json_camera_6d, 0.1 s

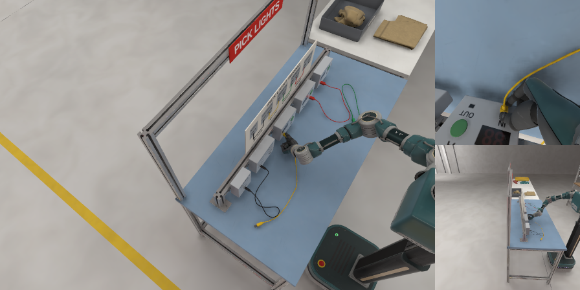R 376 -47 1547, -30 -77 56, 9 57 82, 0, tips 15 36 125, 16 57 127, 6 45 63, -10 43 56, -22 42 51. Base. Camera 2252, -9 -50 -86
{"arm": {"position": [0.376, -0.047, 1.547], "rotation": [0.951, -0.292, 0.103, 0.086, 0.567, 0.819], "gripper": 0.000, "thumb": [0.015, 0.036, 0.125], "index": [0.016, 0.057, 0.127], "middle": [0.006, 0.045, 0.063], "ring": [-0.010, 0.043, 0.056], "little": [-0.022, 0.042, 0.051]}, "base": [0.000, 0.000, 0.000]}

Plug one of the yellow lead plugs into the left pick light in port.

{"arm": {"position": [0.368, -0.054, 1.547], "rotation": [0.948, -0.298, 0.110, 0.083, 0.566, 0.820], "gripper": 0.000, "thumb": [0.018, 0.070, 0.108], "index": [0.023, 0.021, 0.108], "middle": [0.006, 0.044, 0.063], "ring": [-0.010, 0.043, 0.056], "little": [-0.021, 0.041, 0.051]}, "base": [0.000, 0.000, 0.001]}
